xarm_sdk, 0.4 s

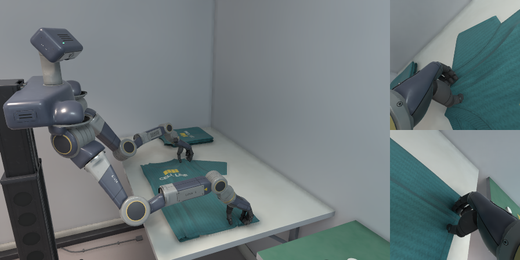R 649 -313 816, 0 0 -100, 100 0 0, 38, tips 15 18 124, 21 71 125, 4 72 125, -13 70 122, -27 72 109. L 651 296 816, 1 0 -100, -100 0 -1, 38, tips 15 -18 124, 21 -72 125, 4 -70 125, -13 -70 121, -28 -71 109. Base. Camera 121 -1114 1524, 37 87 -32, 92 -38 1
right.set_servo_cartesian([648.5, -312.6, 816.0, 179.9, -0.1, 90.3])
right.set_gripper_position(340)
right.move_thumb(14.7, 17.7, 124.5)
right.move_index(21.1, 70.6, 125.4)
right.move_middle(4.3, 71.6, 125.0)
right.move_ring(-12.7, 69.8, 121.6)
right.move_little(-27.5, 71.9, 109.3)
left.set_servo_cartesian([651.0, 296.4, 815.7, -179.6, -0.1, -89.8])
left.set_gripper_position(335)
left.move_thumb(15.1, -18.3, 124.3)
left.move_index(21.1, -72.3, 125.4)
left.move_middle(4.3, -70.0, 125.1)
left.move_ring(-12.5, -70.1, 121.3)
left.move_little(-27.9, -71.3, 109.3)
base.move(0.0, 0.0, 0.0)

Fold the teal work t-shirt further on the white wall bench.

right.set_servo_cartesian([643.1, -312.7, 811.2, 180.1, -0.1, 90.2])
right.set_gripper_position(207)
right.move_thumb(14.7, 24.8, 124.5)
right.move_index(21.1, 62.7, 125.5)
right.move_middle(4.3, 63.9, 125.2)
right.move_ring(-12.7, 61.6, 121.6)
right.move_little(-27.6, 63.8, 109.3)
left.set_servo_cartesian([645.8, 296.3, 811.2, -180.1, -0.1, -89.8])
left.set_gripper_position(210)
left.move_thumb(15.1, -25.4, 124.3)
left.move_index(21.1, -64.5, 125.4)
left.move_middle(4.3, -61.9, 125.1)
left.move_ring(-12.5, -63.6, 121.3)
left.move_little(-27.0, -62.1, 109.3)
